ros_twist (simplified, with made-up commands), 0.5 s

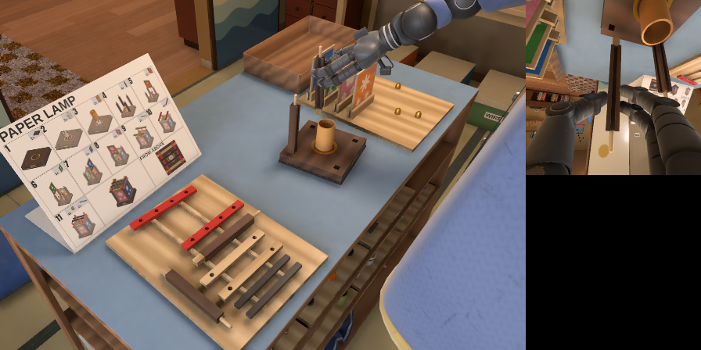R 768 -320 217, 63 47 -62, -60 80 0, 13, tips 0 -18 176, 15 18 177, -15 17 178. Base. Camera 29 404 797, 60 -43 -68, -58 -81 0

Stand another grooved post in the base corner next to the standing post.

twist: {linear: {x: 0.020, y: -0.007, z: -0.073}, angular: {x: 0.08, y: -0.07, z: -0.27}}
gripper: {position: 0.000}
thumb: {thumb_x: 0.000, thumb_y: 0.000, thumb_z: 0.000}
index: {index_x: 0.000, index_y: 0.000, index_z: 0.000}
middle: {middle_x: 0.000, middle_y: 0.000, middle_z: 0.000}
cmd_vel: {linear: {x: 0.000, y: 0.000}, angular: {z: 0.000}}
